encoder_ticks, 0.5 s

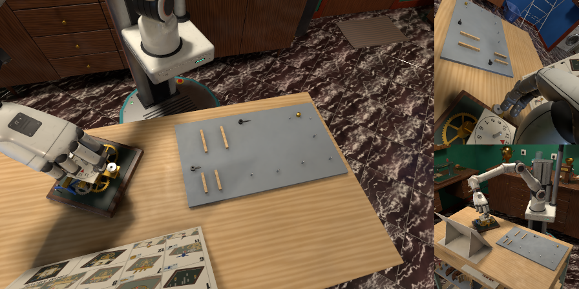R joints 57 31 75 7 98 -136, 485 -419 122, 0 1 -100, 76 65 0, 78, tips 21 16 176, 34 116 178, 9 116 178, -14 57 94, -30 55 85. Torso joints 391. Base. Camera 870 -300 661, -38 30 -87, 55 83 5
2698,2405,2903,2130,3165,498,78,21,16,176,34,116,178,9,116,178,-14,57,94,-30,55,85,391,0,0,2048

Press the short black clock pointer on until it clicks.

2698,2405,2901,2127,3170,499,85,22,-1,178,28,136,180,7,80,150,-14,57,94,-30,55,85,391,0,0,2048
